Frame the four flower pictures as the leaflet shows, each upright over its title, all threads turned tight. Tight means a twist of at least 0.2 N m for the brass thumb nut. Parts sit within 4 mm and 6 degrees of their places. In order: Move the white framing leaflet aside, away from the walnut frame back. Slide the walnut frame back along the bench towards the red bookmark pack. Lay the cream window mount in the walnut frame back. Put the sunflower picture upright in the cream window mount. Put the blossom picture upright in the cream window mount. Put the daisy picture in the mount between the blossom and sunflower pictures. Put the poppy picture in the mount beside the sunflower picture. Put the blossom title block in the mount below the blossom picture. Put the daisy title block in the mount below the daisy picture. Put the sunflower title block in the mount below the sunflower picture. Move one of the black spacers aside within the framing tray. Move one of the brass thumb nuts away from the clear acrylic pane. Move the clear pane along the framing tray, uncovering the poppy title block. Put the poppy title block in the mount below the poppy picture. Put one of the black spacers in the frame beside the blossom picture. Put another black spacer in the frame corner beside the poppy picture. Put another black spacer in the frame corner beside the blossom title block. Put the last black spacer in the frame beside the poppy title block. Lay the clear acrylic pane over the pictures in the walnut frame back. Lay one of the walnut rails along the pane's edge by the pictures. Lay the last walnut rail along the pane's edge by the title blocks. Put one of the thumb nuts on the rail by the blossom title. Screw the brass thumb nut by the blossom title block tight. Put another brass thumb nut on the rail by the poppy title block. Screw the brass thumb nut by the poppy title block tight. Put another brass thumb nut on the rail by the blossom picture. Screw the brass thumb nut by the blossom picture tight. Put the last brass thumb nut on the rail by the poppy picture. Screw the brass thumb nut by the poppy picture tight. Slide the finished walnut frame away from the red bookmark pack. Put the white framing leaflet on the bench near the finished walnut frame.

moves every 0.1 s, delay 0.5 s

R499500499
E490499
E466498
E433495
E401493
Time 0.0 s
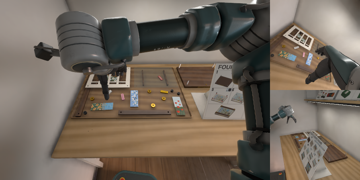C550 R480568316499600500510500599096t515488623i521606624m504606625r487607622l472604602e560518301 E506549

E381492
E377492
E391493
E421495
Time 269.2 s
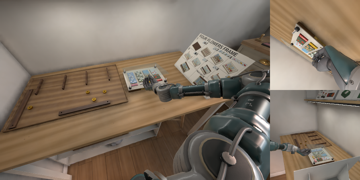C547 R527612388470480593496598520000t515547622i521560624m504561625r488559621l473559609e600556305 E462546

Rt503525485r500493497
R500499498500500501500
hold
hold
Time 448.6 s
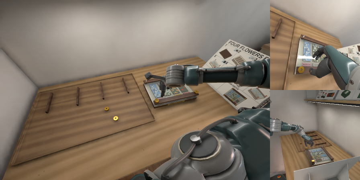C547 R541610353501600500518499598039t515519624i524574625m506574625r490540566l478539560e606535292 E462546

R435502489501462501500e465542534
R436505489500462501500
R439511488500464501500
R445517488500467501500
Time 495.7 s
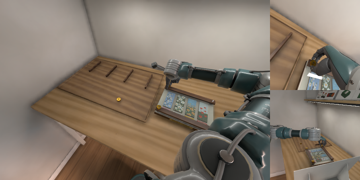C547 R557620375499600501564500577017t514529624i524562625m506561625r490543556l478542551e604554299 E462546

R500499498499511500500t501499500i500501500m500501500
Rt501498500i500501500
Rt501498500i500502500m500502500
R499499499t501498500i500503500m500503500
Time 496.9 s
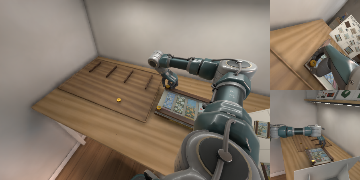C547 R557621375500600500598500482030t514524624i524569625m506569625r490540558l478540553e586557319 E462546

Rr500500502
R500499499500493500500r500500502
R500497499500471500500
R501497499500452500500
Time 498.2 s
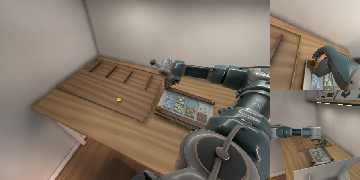C547 R557620375500600499573500568031t515523624i524569625m507570625r490540566l479539560e602553303 E462546

R500500500500466501500
R500499500501468501500e500505501
R499499500501468501500
R499499499500467500500
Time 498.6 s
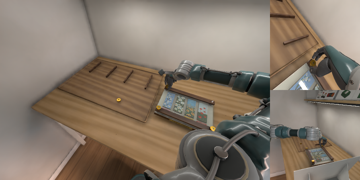C547 R557620375501600500494500600031t515523624i524569625m507570625r490540566l479539560e609550289 E462546

R498500499500463500500
R498499499500460501500
R498499499500456500500
R499499498500449500500
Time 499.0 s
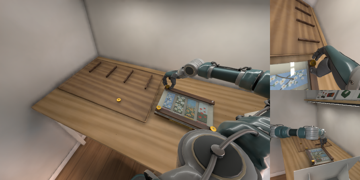C547 R557620375501600499452501587031t515523624i524569625m507570625r490540566l479539560e610549287 E462546

R499499498500443500500
R498499499500441500500
R498500498500441499500
R499500498499441499500
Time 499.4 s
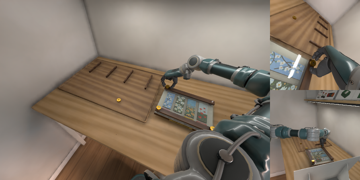C547 R557621375500600500411500546031t515523624i524569625m507570625r490540566l479539560e607553293 E462546

R500501497499441499500
R501503497499442499500e465500528
R501503497500451498500t500505500i500497500m500496500
R501500499500472498500i500496500
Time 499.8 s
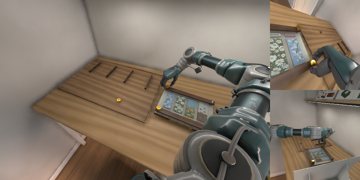C547 R557620375500600501402500479031t515523624i524569625m507570625r490540566l479539560e596555309 E462546

Rt500505500m500495500
R501500498t501500500i500496500m500495500
Rt501499500i500496500m500495500
Ri500496500m500495500
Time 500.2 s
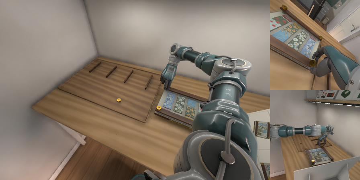C547 R556621374499600500462500407031t515523624i524569625m507570625r490540566l479539560e582556322 E462546

Ri500496500m500501500
Rt500506499i499499500m499498499
Rt502520494i498493497m499491496r500500498l500501498
Rt503527490i498489495m499487494r500500497l501500497
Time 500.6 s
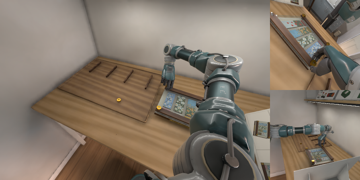C547 R557621375500600500486500401022t514528625i524566625m507565625r490540566l479539560e579556325 E462546

Rt503525491r500500497l501500497
Ri498488497m500488495r500500497l501500497
Rr500500497
Ri498489496r500500497l500500498
Rr500500497l500500498
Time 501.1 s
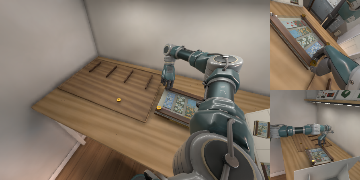C547 R557621374500600500486500401018t515528624i523562625m506561625r490540565l479539559e579556325 E462546

hold
R500499498500514500500r500501498l500501498
R499499499501534500500
R500499499501547500500
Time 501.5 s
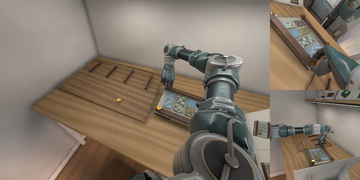C547 R556621374500600500486500401016t515529624i524561625m506561625r490540562l479539556e579556325 E462546

R500500499501551500500t502525491i497488496r499501499l500501499
R500500499500551500500t503529489i497486495m499486494
R500500499500550501500t503532486i497485494m498485492r499501499l500501499
R500500499501551501500t504534485i497484494m498484492r500501499
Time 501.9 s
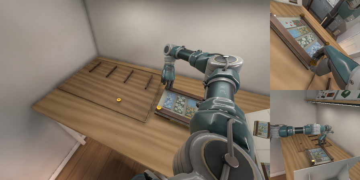C547 R557621374500600500478500402016t515529624i524561625m507560625r491540558l479540553e579556324 E462546

R500499499501551500500r500502499
R500499500501551500500t508533486e528496463
R500499501501551500500t512532487
R500500500501548500500t509529488i497486494m501486493
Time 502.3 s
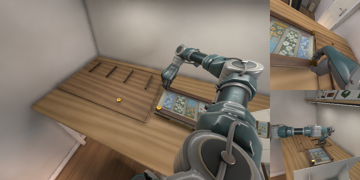C547 R556621375501600500419501441016t515529624i524561625m507560625r490541557l478541552e590556316 E462546

R500500500501543500500t506524492i498488496m502490496e513492476
R500500500500540500500t505527490i498486495m501488495
R500500499500536500500t504525491i498486495m501489495e503482491
R500500499500532500500t504524491i497487495
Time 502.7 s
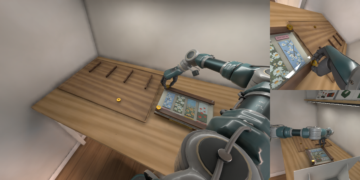C547 R556621375501600500401501511015t511530623i524561625m504560624r490543556l478542551e603554301 E462546

R499500499500530500500t505525491i497486495
R499500498500531500500t506528489i496484494m499486494
R500500498500532500500t506525491i497486495m499488495e499504503
R500500499500533500500t507529489i496484494m499486493
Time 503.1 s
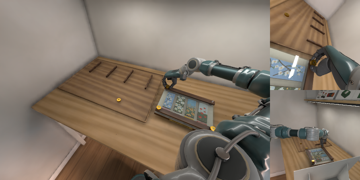C547 R557621376501600500423501564016t514530624i524562625m505560625r490543556l478542551e609550290 E462546

R500500499500538500500t508532487i496483493m500484492
R500500499500546499500t509533485i496482492
R501500499500538499500
R500499499500519499500i498482493
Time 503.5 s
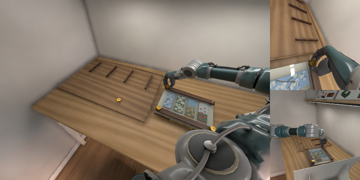C547 R557621376500600500466500594015t513530624i525561625m506560625r490543556l478542551e609544288 E462546

Rt511533485
R500499499500501500500
hold
hold
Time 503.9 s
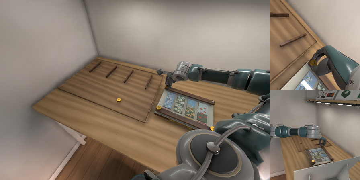C547 R557621376500600500522500598015t512531624i523561625m506560625r490543556l478542551e607548293 E462546

R499499500500506500500
R499499500500516500500
R499499499500522500500t512533485i496482492
R499499499500525500500
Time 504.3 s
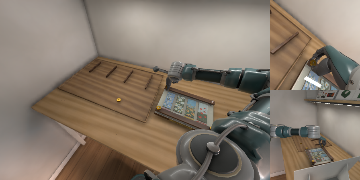C547 R557621375500600501537499593014t512531624i525561625m507560625r490543556l478542551e606549296 E462546

R499499499500520500500
Rt514532486i495483493
R499499500500497500500t507516495i497492497m499492496
R499499500500486500500t500500499i501500500m500500501
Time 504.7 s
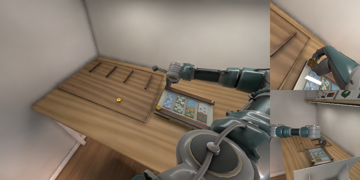C547 R557621375500600501547499588014t511531623i525560625m507560625r490543556l478542551e604550298 E462546

R500499499500485500500t500499500i501501500m500501500
R499499499500492500500i501502500m500502500
R499500499t500499500i500502500m500503500
Rt500498500i500503500m500504500
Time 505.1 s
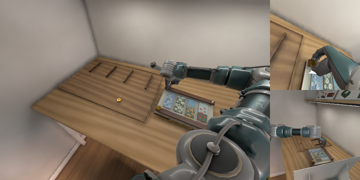C547 R557621375500600501568499574014t510531624i525560624m507560625r490543556l478542551e601552303 E462546

Rt503494500i500507500m500509500r500499502l501498502
Rt504496500i499505500m500510500r500498506l500498505
Ri499504500m500506500r500499504l501498505
R500499499500495500500t502501500m500501500r500497504l500500502
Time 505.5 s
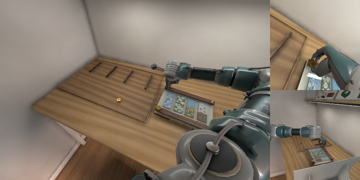C547 R557621376501600501555499584019t510528624i525562625m506561625r490543556l478542551e603551300 E462546

R499499499500488500500t501501501i499501501m500500501r500499505l500500504
R499499498500487500500t501504501i499497501m500496501l500500504
R500499498t501504500i499496500m500495500r500501503
Rt500505500i500494500m500494500
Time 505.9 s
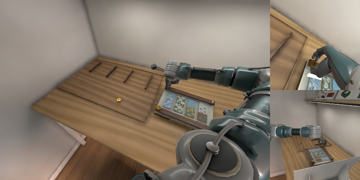C547 R557621375500600501555499584031t513523624i525568625m506570625r490542559l479540553e603551300 E462546

Rt500505500i500494500m500494500
Rt500499500i500495500m500494500
Ri500496500m500494500
Rt500503499i500498499m500498499
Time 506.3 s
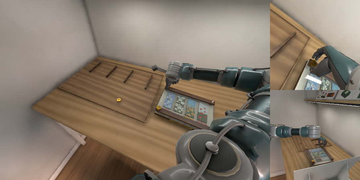C547 R557622376501600500545499589032t514524624i524570625m506571626r490540564l478539558e605549298 E462546

Rt502519495i499492497m499493496r500500498l501500498
Rt503532489i498486495m499487493r500500497
Rt505537484i497482493m499482491r500500497l501500497
Rr500500497
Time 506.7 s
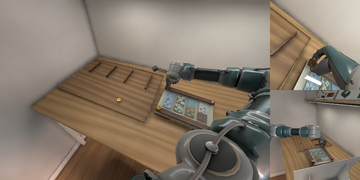C547 R557621375501600500542499591021t515527625i524563626m506563626r490541566l478539560e605549297 E462546

Ri496482493m499481490r500500497l501500497
Rr500500497
Rr500500497l500500498
Rr500501497l500500498
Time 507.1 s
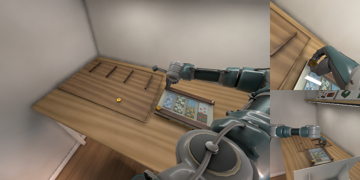C547 R557621375501600500542499591018t514529624i524562625m506563626r490541564l479539558e605549297 E462546

hold
Rm498480490r500501498l500501498
R499499500
hold
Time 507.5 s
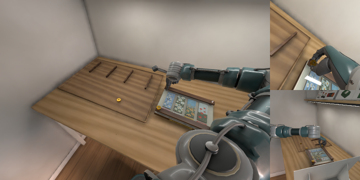C547 R557622375501600501542499591017t514530624i523562625m507563626r490540561l479539555e605549297 E462546

Rr499501499l500501499
hold
hold
R500499499500510500500
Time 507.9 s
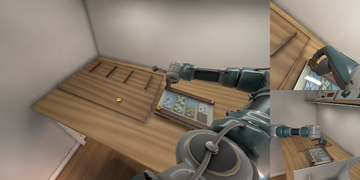C547 R557622375501600501542499591017t515530624i523562625m507563626r490541558l479539553e605549297 E462546

R500499499500521500500
R501499499500526500500
R501499498499526500500
R501499498499526500500t513536484i498485494m499478488r500501499l500501500
R501499497499524500500
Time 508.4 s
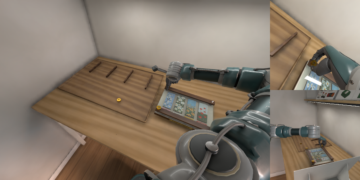C547 R557621376501600501542499591017t513530624i523561625m505563626r490542556l478541551e605549298 E462546

R501499497499516500500t518535485m498475487
Rt520535485i498487495
R501499496t522535484
Rt522536484i498488495m496473486
